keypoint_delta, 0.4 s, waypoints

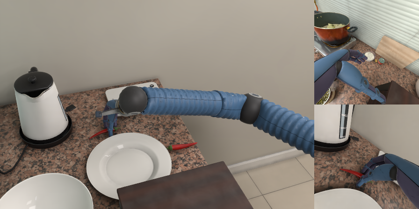R -148 801 797, -22 97 -6, -32 -1 95, 30, tips 15 19 144, 23 64 142, 6 64 141, -10 65 137. L 93 528 63, -61 66 43, 30 -30 90, 116, tips 15 27 139, 23 -111 142, 6 -111 142, -11 -111 137. Camera 817, 2 65 76, 100 -3 0

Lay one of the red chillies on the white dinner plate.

R500501500497501507502501491t500505500i500496501m500496501r500495500 L500500500500500500500500500
